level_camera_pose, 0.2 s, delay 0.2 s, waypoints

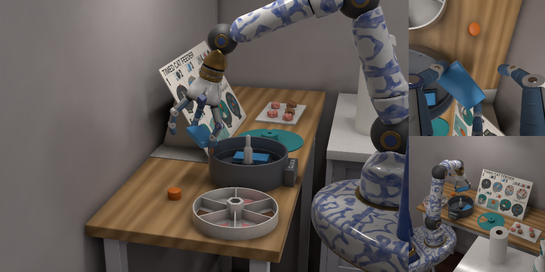R -40 501 1347, -32 95 -1, -76 -25 59, 100, tips 0 -64 146, 43 25 146, -51 31 147. Base. Camera 641, -1 36 93, 100 2 0
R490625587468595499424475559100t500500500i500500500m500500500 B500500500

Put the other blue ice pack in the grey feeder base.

R501623583472596491409476533085t500505500i501500500m504494500 B500500501
